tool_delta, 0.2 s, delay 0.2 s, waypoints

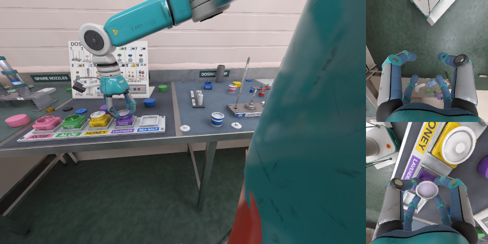R -217 219 383, 0 100 0, 15 0 99, 43, tips 0 -28 123, 28 0 123, 0 28 123, -28 0 124. L -336 141 -116, -1 100 0, 81 1 -59, 59, tips 0 36 123, 36 0 123, 0 -36 123, -36 0 123. Base. Head -54 34. Camera 278, 0 57 82, 100 0 0

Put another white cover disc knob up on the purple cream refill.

R487526472500500500509t500496500i504500500m500504500r494500500 L500500500500500499499t500500500i500500500m500501500r500500500 B500500500 E502500
